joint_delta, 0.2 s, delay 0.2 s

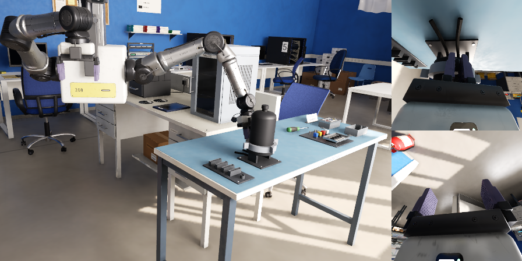R joints 117 1 -100 55 -63 98 -126, 590 32 418, 0 0 -100, 0 100 0, 94. L joints -21 122 -63 92 42 23 80, 228 750 88, 33 8 -94, -25 97 0, 11. Torso joints 371. Base. Camera 1657 226 575, -94 17 -30, 16 99 5

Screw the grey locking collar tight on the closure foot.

R501499500496500502498500 L435412560252304739376489 T499 B500500500
